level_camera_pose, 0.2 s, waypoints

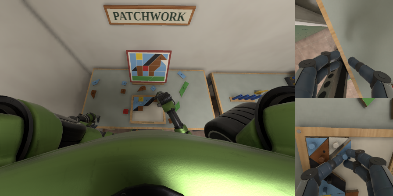R 103 822 265, 1 99 -12, 11 -12 -99, 2, tips 0 -10 145, 12 12 147, -12 5 145. L -399 788 94, -6 99 -11, 47 12 87, 15, tips 0 17 145, 12 -16 147, -12 -16 147. Base. Head -2 69. Camera 1674, 0 93 36, 100 0 0
R526706316501599488511488401002t500500500i500500500m500500500 L400697274494599489547512587015t500500500i500500500m500500500 B500500500 E500500

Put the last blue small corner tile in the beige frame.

R526707316501599488511488401000t500504499i500494498 Lm500501499
